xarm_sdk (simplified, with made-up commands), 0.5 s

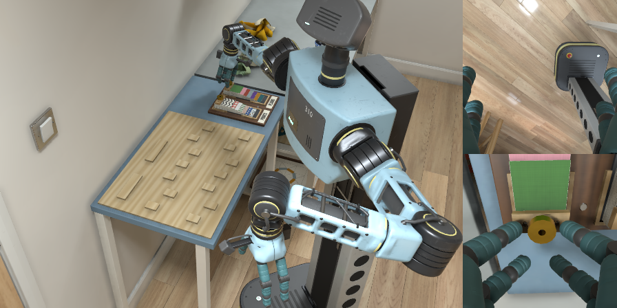R 54 -753 67, 10 -7 -99, 67 74 2, 33, tips 18 -23 131, 19 26 131, -19 17 129, -19 -17 130. L 384 369 397, 0 0 -100, 0 -100 0, 112, tips 19 66 131, 19 -66 131, -19 -66 131, -19 66 131. Base. Camera 676 936 1288, -27 -69 -67, -94 35 2
right.set_servo_cartesian([53.5, -752.5, 66.7, 179.0, 7.3, 137.8])
right.set_gripper_position(252)
right.move_thumb(18.4, -23.4, 131.3)
right.move_index(18.6, 25.8, 131.4)
right.move_middle(-18.6, 17.3, 129.5)
right.move_ring(-18.6, -17.1, 129.7)
left.set_servo_cartesian([383.6, 369.0, 396.9, 180.0, 0.1, 0.0])
left.set_gripper_position(850)
left.move_thumb(18.6, 66.1, 131.1)
left.move_index(18.6, -66.1, 131.0)
left.move_middle(-18.6, -66.1, 131.0)
left.move_ring(-18.6, 66.1, 131.0)
base.move(0.0, 0.0, 0.0)

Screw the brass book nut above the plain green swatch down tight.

right.set_servo_cartesian([58.0, -747.6, 66.8, 180.6, 5.1, 154.6])
right.set_gripper_position(230)
right.move_thumb(18.4, -23.2, 131.3)
right.move_index(18.6, 22.8, 131.4)
right.move_middle(-18.6, 22.5, 130.5)
right.move_ring(-18.6, -22.1, 130.8)
left.set_servo_cartesian([383.6, 368.9, 396.9, 179.9, 0.1, 0.0])
base.move(-0.1, 0.0, 0.0)
